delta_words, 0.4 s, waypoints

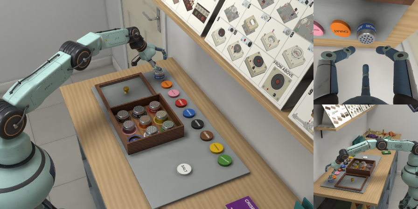R -38 1083 1699, 51 81 27, -5 -29 96, 58, tips 0 -37 146, 31 19 146, -32 18 147. Base. Camera 2052, -3 62 78, 100 5 0

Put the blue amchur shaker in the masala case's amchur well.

R right 9 down 29 away 8 ccw 1 open 5t500497500i503501500m498501500 B500500500
